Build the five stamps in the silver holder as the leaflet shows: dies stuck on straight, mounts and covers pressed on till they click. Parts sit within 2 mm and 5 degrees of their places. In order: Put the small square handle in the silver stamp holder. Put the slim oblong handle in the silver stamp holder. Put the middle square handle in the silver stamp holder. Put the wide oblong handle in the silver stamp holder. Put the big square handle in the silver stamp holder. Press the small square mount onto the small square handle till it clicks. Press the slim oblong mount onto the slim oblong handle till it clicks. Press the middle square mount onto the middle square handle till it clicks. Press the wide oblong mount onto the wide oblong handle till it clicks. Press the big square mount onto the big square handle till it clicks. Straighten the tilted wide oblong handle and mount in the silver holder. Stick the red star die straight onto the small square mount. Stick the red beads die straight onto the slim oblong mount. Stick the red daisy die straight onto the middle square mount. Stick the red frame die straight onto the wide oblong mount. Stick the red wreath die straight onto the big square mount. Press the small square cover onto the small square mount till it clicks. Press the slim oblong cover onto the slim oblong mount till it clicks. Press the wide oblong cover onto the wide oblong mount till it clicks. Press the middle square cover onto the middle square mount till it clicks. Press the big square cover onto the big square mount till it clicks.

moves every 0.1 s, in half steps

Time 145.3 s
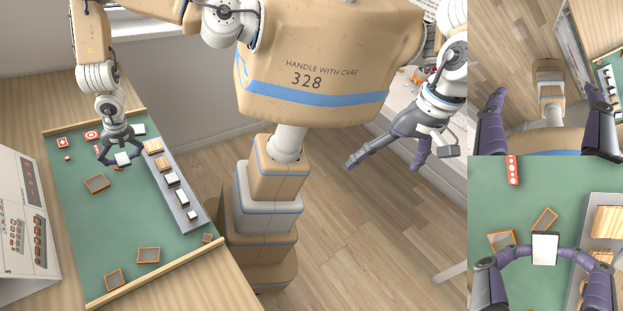C548 R443673390499600500586501552034t500474630i500524629e432554416 L592592337500600500400500490126t500575646i500426647e637515370

R614492521
R611494520
R598498519
R580502518
R554504511
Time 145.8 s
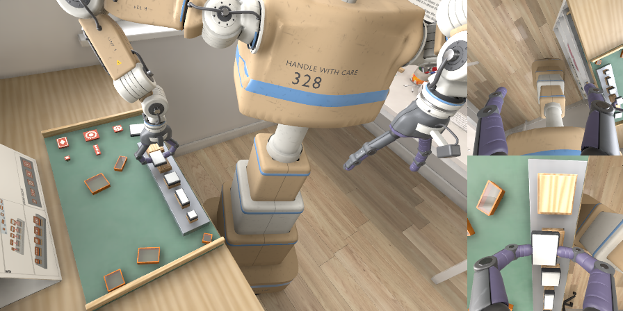C548 R468673394500600500586500552034t500474630i500524629e432560409 L592592337500600500400500490126t500575646i500426647e637515370

R529504508
R510504504
R503502503
hold
hold
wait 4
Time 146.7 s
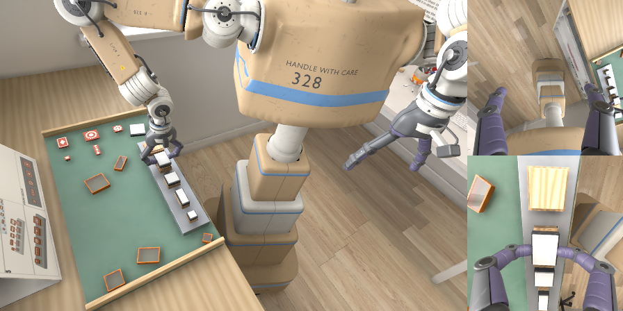C548 R470674394500600500586500552034t500474630i500524629e432563406 L591592337500600500400500490126t500575646i500426647e637515370

R503504501
R503510501
R503512501
R503510503
R503510503
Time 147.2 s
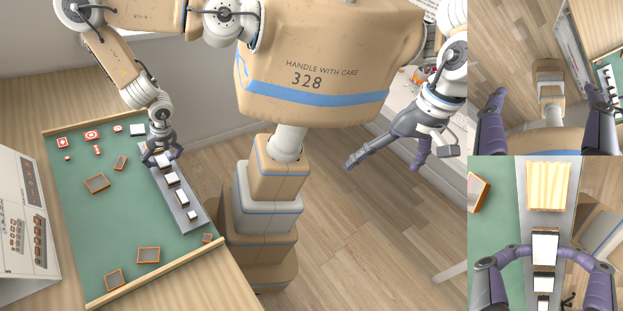C548 R470677394500600500586500552034t500474630i500524629e432565405 L591592337500600500400500490126t500575646i500426647e637515370

R501510502
R501512502
R501516502
R501516504i500476489
R501516504
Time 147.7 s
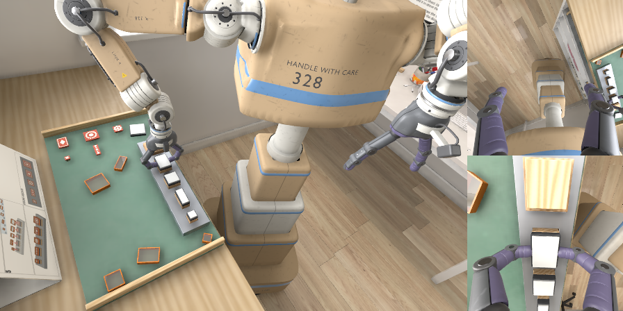C548 R470679394500600500586500552033t500475627i500524627e432566404 L592592337500600500400500490126t500575646i500426647e636515370

hold
hold
R501496502t500512497i500481494
R501482502t500504499i500493499
R501484504t500499499i500499500
R503488503t500497500i500501499
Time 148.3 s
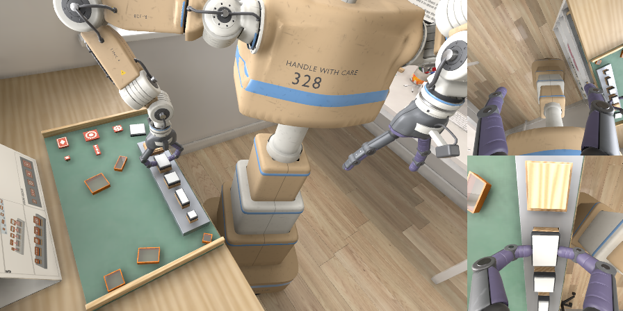C548 R470677394500600500586500552035t500473628i500525629e432565405 L591592337500600500400500490126t500575646i500426647e636515370

R503486503t500496501i500503499
R503480501i500502499
R501478504i500502499
R501480504t500499500i500503501
R501486502t500499501i500503502
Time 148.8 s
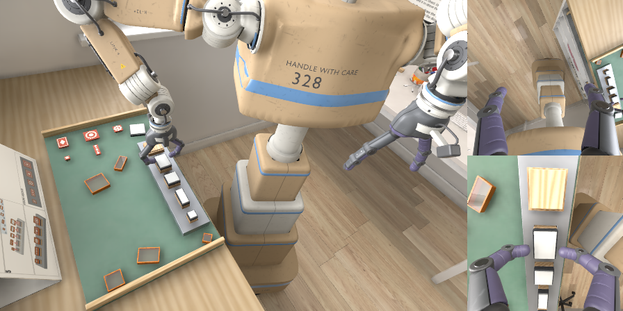C548 R470673395500600500586500552042t500469629i500528628e432562407 L591592337500600500400500490126t500575646i500426647e637515370

Rt500498501i500503503
Ri500503502
Rt500507501i500495501
Rt500511500i500489500
Rt500507500
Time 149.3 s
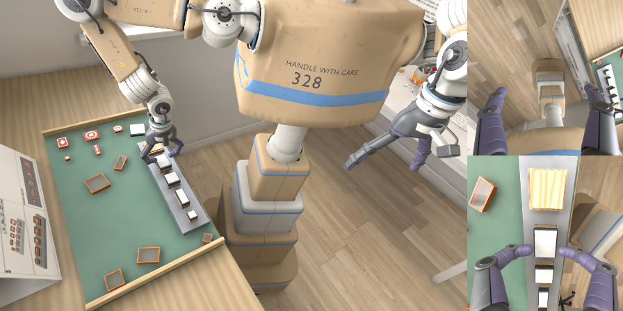C548 R470672394500600500586500552033t500476630i500525631e432562407 L591592337500600500400500490126t500575646i500426647e637515370

Rt500503500i500495500
Rt500501500i500497500
hold
Rt500502500
Rt500500499i500496499
Rt500505497i500489495
R503502501t500502499i500496499
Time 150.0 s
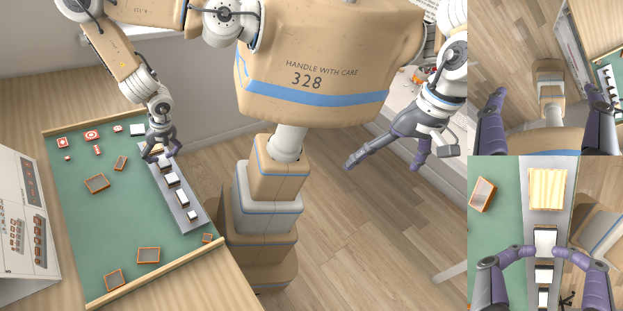C548 R470672394500600500586500552018t500480628i500515628e432562407 L591592337500600500400500490126t500575646i500426647e637515370

R503506501t500501501i500503501
R503508503
R501506504
R501506504
R501506502
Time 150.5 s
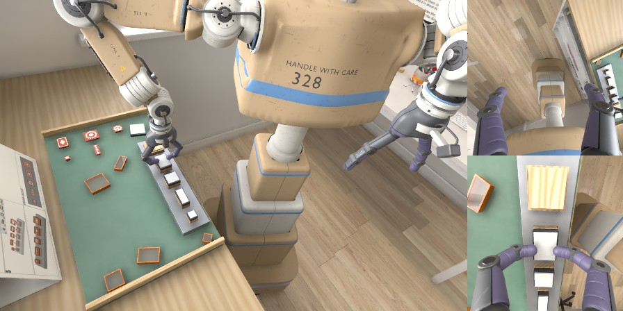C548 R470675394500600500586500552023t500480629i500520630e432563406 L592592337500600500400500490126t500575646i500426647e637515370

R503508501
R503510501t500499501
R501512502t500499502i500501502
R501514502t500501501i500498501
R501514502t500506499i500492498
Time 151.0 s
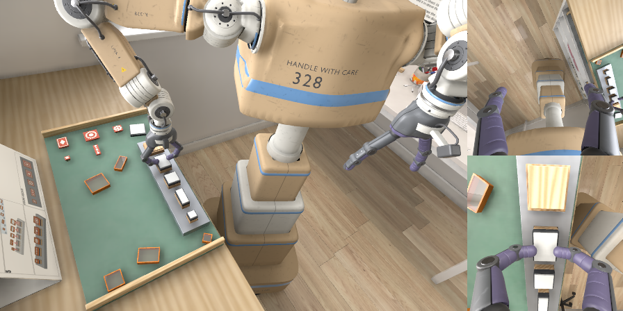C548 R470675394500600500586500552023t500480627i500520628e432564406 L592592337500600500400500490126t500575646i500426647e636515370

Rt500510498i500485495
Rt500513496i500481492
R506510504500498500500i500485494
Rt500504501i500497500
R512504508t500491507i500517509
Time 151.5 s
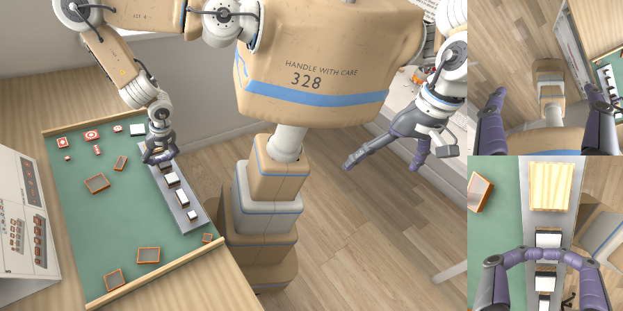C548 R469677394499600500585501552000t500490623i500504622e432565405 L591592337500600500400500490126t500575646i500426647e637515370

Rt500486509i500518509
Rt500485509
Rt500486509i500515507
Rt500486510i500514508
R497506499t500482510i500517508
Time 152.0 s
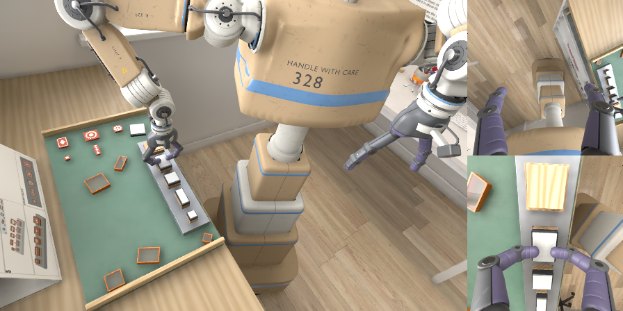C548 R470676395500600500585500553017t500483627i500516627e432564405 L592592337500600500400500490126t500575646i500426647e636515370

R498500501t500481510i500518508
R497494499t500482509i500517507
R498490501t500486507i500510504
R499490503502502499500t500492504i500495498
R500490506500510500500t500505498i500491497e498496512
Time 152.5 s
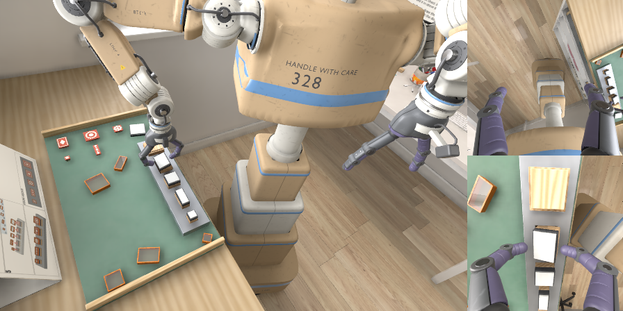C548 R469674394500600500586500551048t500464636i500529633e432563406 L591592337500600500400500490126t500575646i500426647e636515370

R498490512500520500500t500511495i500491497e499494518
R493492520500530500500t500511495
R483492528500536500500t500496500i500513507
R477494533500538500500t500488507i500516509
R475492536500540500500t500487508
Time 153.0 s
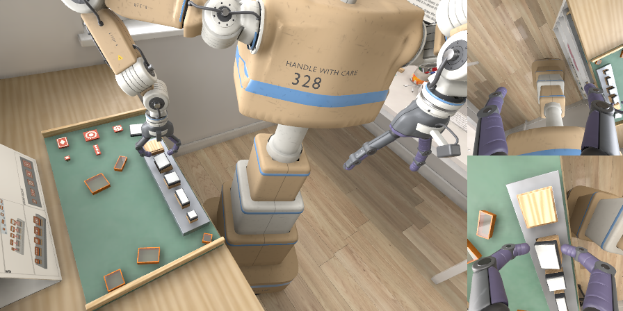C548 R465672400500600501597500524053t500466636i500536639e432558412 L591592337500600500400500490126t500575646i500426647e637515370

R477492539500540500500
R478492537498538501500t500498502i500502501
R476492537498540501500
R476492537500540500500
R476492537499540498500
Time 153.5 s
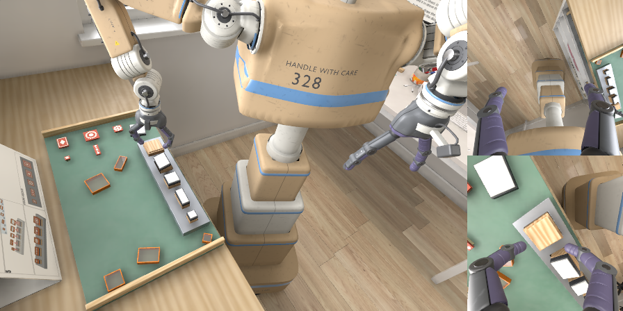C548 R459671410500600500599500488061t500462639i500539640e433551420 L592592337500600500400500490126t500575646i500426647e637515370

R476494537499540498500t500499500e509478533
R476496537498540501500e509486527
R478496537500540500500e507484523
R477498539500538500500
R476500537500540500500
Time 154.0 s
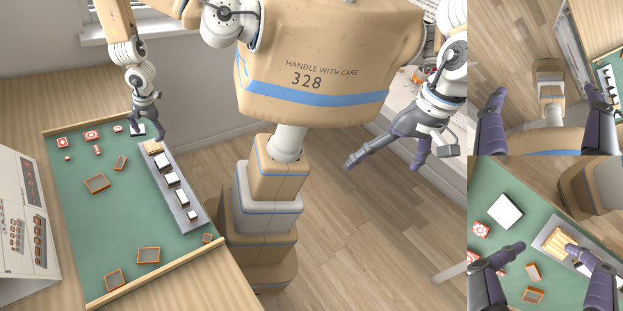C548 R452671419500600500589500454062t500461639i500539640e436547426 L591592337500600500400500490126t500575646i500426647e637515370

R476502537500540500500
R476504537500540500500
R478506537500540500500
R476510537500540500500
R476514537501540502500
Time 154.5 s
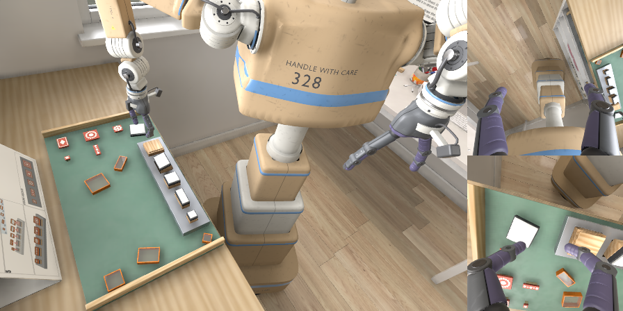C548 R446673428500600500566500425062t500461639i500539640e437547430 L591592337500600500400500490126t500575646i500426647e637515370

R474516536501538502500e482524449
R475516536498540501500e470544398
R481516533500538500500e476558402
R487514527500538500500e488556438
R493512520498532501500e494542464
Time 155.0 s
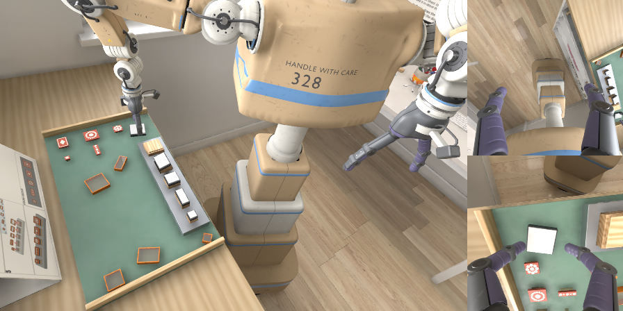C548 R440678436500600500536500407062t500461639i500539640e432557413 L591592337500600500400500490126t500575646i500426647e637515370

R497506514498520501500e498528484
R499500507499510503500e499512487
hold
hold
hold
hold
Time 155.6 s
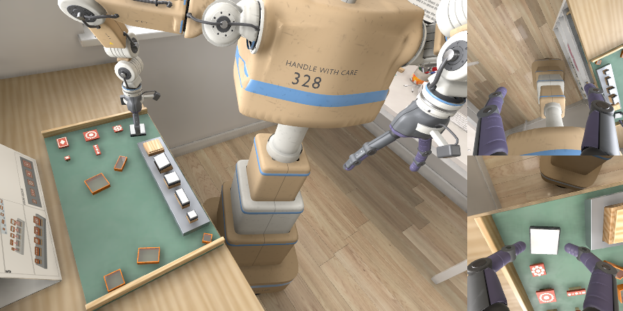C548 R439678437500600500530500405062t500461639i500539640e432561410 L591592337500600500400500490126t500575646i500426647e637515370

R501508502
R501518502
R500522500
R501518502
R501512502
